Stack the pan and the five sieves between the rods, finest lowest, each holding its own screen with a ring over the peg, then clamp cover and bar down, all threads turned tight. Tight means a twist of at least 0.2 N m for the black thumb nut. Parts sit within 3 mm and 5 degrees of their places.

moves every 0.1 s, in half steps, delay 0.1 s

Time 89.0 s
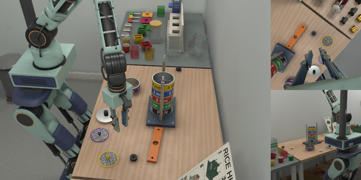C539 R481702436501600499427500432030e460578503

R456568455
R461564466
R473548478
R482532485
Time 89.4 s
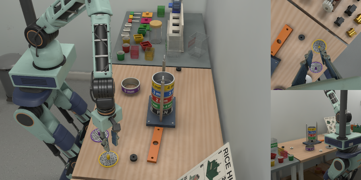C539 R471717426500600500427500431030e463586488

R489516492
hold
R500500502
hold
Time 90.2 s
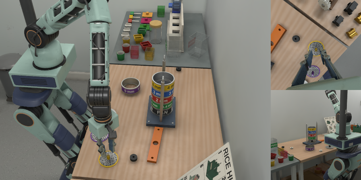C539 R469723424500600499427500431030e463589484

R502530500500500502500
R500516500
hold
hold
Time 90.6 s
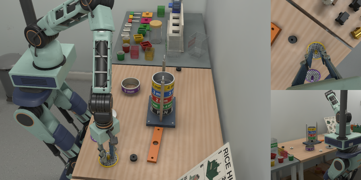C539 R469730424499600499427499431030e466594482

R500500500500500498470
R500500500
hold
hold
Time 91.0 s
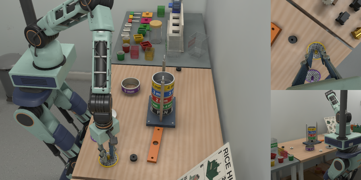C539 R469730424500600500427500431023e465593481

hold
hold
hold
hold
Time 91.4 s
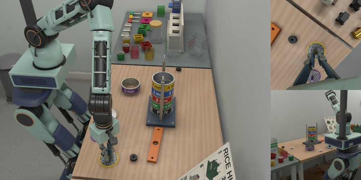C539 R469730424500600500427500431010e465593481

R501478506500498500500
R506454515500494500500
R516438539500488500500
R525434561502482502500
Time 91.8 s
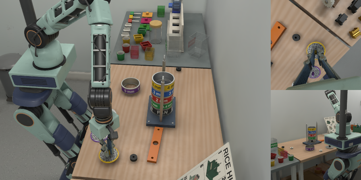C539 R470723426500600499430500429010e464589484

R531434576500480502500
R532438582500482500500
R532442584502482500500e474456577
R534442582502482500500
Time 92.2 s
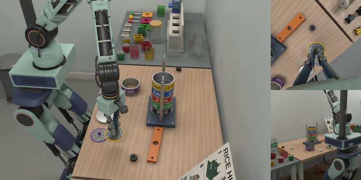C539 R476709443500600499440499420010e459577500

R534444582502482502500
R534444582502482502500
R534444582502482500500
R532444580500482500500
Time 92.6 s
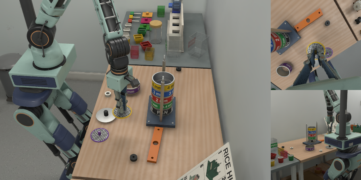C539 R484696461500600499452499412010e450568516

R534442582502482500500
R534444582502482500500e453478539
R538444583502482500500
R542446579500482500500
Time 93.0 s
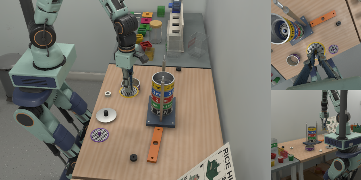C539 R491684479500600499465499406010e439562525

R559454564500484500500
R580462547502488500500
R595478525502492500500
R600490507
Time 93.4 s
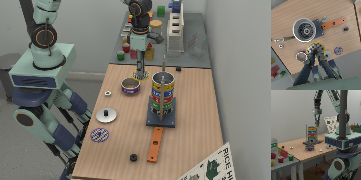C539 R506674492500600499475499403010e437562531

R594496496
R578502492e558540503
R552508492
R531514495
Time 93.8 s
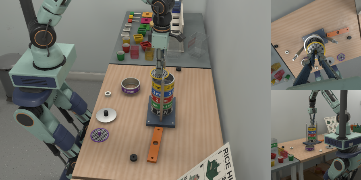C539 R525674492499600500476499403010e452571532

R512510498
hold
hold
hold
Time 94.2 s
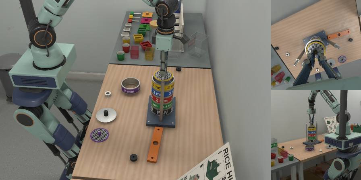C539 R527675492500600500476500403010e455574532

R500516498
R500534498
R500542500
R500542500
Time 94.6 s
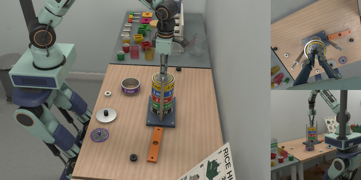C539 R527680491500600500476500403010e457575532

R500534500
R500526500500500500513
R500512500
hold
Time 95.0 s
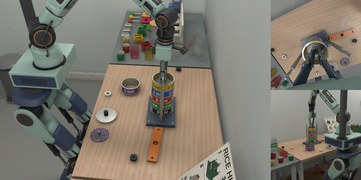C539 R527687491500600500476500403017e459577532

R500500500
hold
hold
R500476500
R498450502
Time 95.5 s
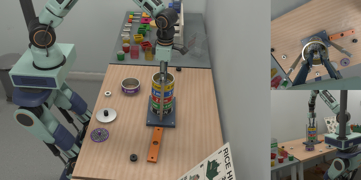C539 R527687491500600500476500403024e460577532

R493426509500498500500
R485420518500494500500e458466510
R470444540500486500500e449464518
R454482560500480500523
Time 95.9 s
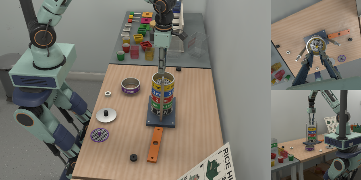C539 R525671494501600500479500402024e453571532

R447514569500478502500
R446536573500476502500
R456550578500476500500
R467556584500478500500
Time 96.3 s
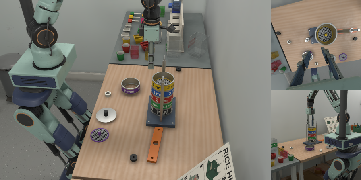C539 R513675510501600500497500400047e441564536

R489558585500482502500
R514556583502484502500
R536554580502488500500e540538545
R553548575500494500500
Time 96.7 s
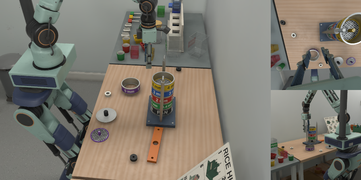C539 R513688528500600500510500401047e441566542

R564544573500496500500
R569544567502496498500
R567546565502496498500
R563552566502496498500
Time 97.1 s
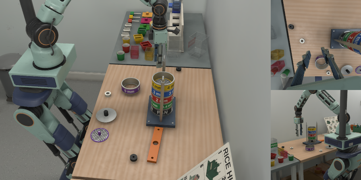C539 R526698544500600500514500401047e452578552

R550562566500494498500
R533568562500494498500
R510572556500492498500
R494566542502492498500e508536526
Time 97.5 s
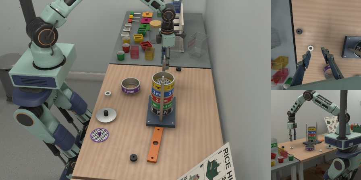C539 R535712558499600499518499402047e462592558

R487552530502492498500e503524521
R491536519
R496516510500498498500
R498506502
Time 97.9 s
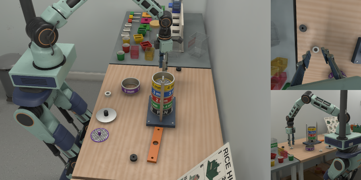C539 R533723565500600500523500403047e464599563

hold
hold
R500516498
R500534498
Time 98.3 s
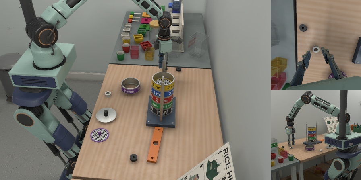C539 R533723565501600500523500403047e463599563

R500540500
R502530502
R500516500
hold
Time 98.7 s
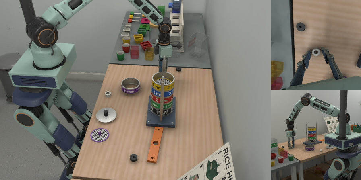C539 R533731565500600500523500403047e466603563

hold
R500500500500500500460
R500500500500500500460
R500500500500500500460
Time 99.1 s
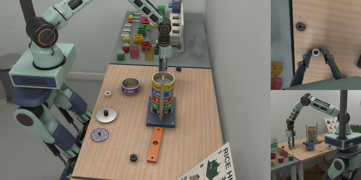C539 R533731564500600500523500403041e466603563

R500500500500500500464
hold
hold
hold
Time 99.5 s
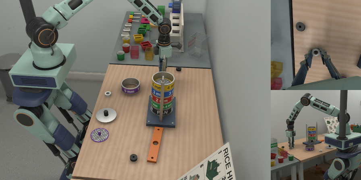C539 R533731564500600500523500403030e466603563

hold
R503478496
R504456486500502500500
R509438467500508500500
R516432446500514500500
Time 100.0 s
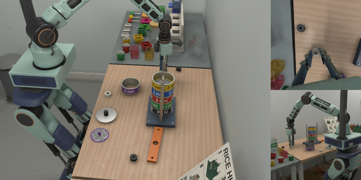C539 R534724562501600500522500402030e465600562

R519430432500516502500
R520432424500518502500
R522434422500518500500e501476468
R522434420500518500500e501480470
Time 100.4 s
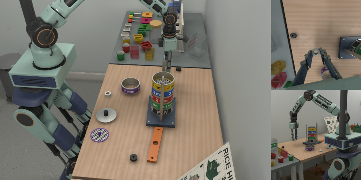C539 R538709547500600500509500400030e464592555

R520436424500518500500
R522436424500520500500
R522436424500520500500
R522436422498520500500
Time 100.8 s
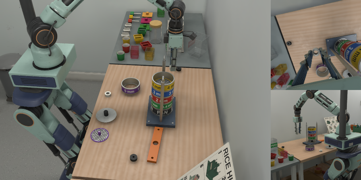C539 R543695530501600500495501400030e464588547

R520436424498518502500
R516436422500518502500
R498444419500516500500
R474456419500512500500
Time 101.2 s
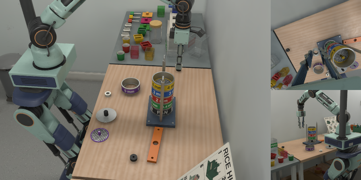C539 R547681513500600500481500402030e466586539

R448470427500506500500e472464482
R431486435500504500500
R431494449
R440498456
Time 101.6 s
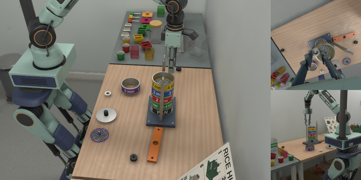C539 R535675497501600500476501403030e460578533

R460506470
R476510482
R491508493
hold
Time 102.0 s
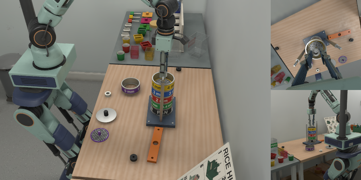C539 R527676492501600500476500403030e455573531

hold
hold
R500516500
R500530500
R502538500
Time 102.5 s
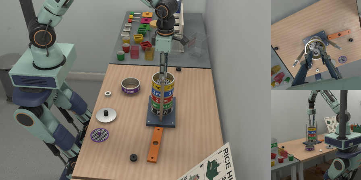C539 R527678491500600500476500403030e456574531

R502536500
R500532500
R500522500500500500510
R500512500500500500508
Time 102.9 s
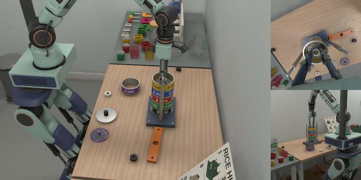C539 R527685491500600500476500403030e459576531

R500502500
hold
hold
hold
